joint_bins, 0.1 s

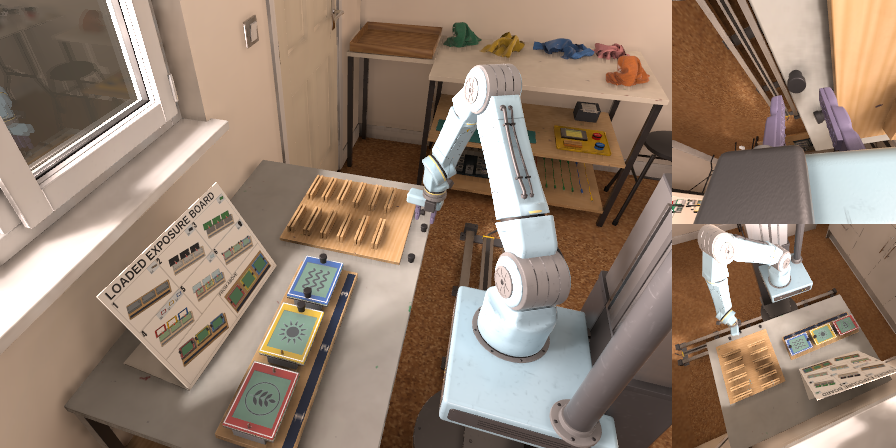R joints 63 44 5 115 -16 24 -138, 293 -396 783, 0 0 -100, 99 -15 0, 35. Torso joints 490. Base. Camera 244 689 1665, 24 -72 -65, -95 -30 -1

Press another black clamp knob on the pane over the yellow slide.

128 128 128 128 128 128 128 125 128 128 128 128
